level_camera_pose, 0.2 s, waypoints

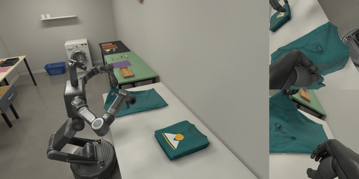R -105 816 1156, 3 100 8, 30 -8 95, 26, tips 15 26 124, 21 67 125, 4 68 125, -13 68 122, -28 70 109. L -302 833 1535, -13 96 23, -47 -26 84, 0, tips 14 -38 126, 23 -51 126, 4 -52 125, -13 -47 122, -28 -49 109. Base. Camera 1817, -4 50 87, 100 7 0
R474704539503600508530492595026t500500500i500500500m500500500r500500500l500500500 L425708634487596523453474584000t500500500i500500500m500500500r500500500l500500500 B500500500

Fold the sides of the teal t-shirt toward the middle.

Rl500501499 L427707626485595526453470583000t503476491i497511495m500504498
